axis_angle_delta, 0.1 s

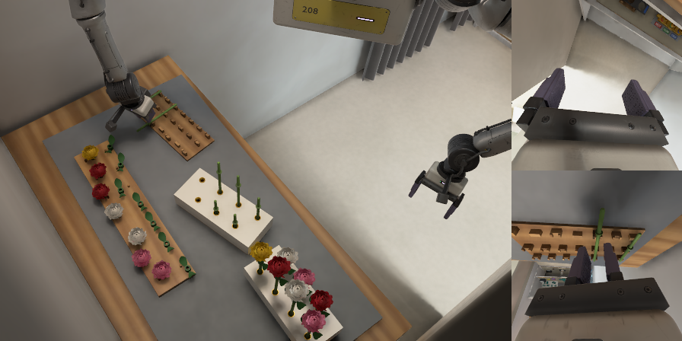R 119 -519 914, -28 10 -96, -29 -96 -2, 24. L 253 338 956, 31 -14 -94, -42 -91 0, 94. Base. Camera 1001 1 2131, -53 -10 -84, -22 98 2

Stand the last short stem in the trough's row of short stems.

right position: -1.8 -2.6 -0.6; rotation: 0.28 0.77 -0.58 10.4
left position: 0.0 0.0 0.0
base: 0.0 0.0 0.0
